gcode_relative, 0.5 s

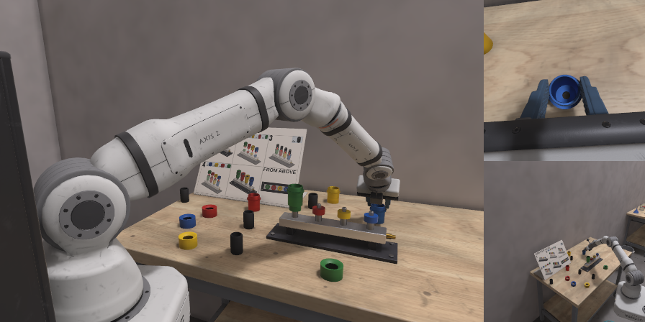R 641 -601 62, 64 -26 -73, -37 -93 1, 40. Camera -354 -274 432, 97 10 -23, 10 -100 -2

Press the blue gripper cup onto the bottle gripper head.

G91 G1 X-47.4 Y20.6 Z54.2 A0.0 B0.0 C8.2 S31.1
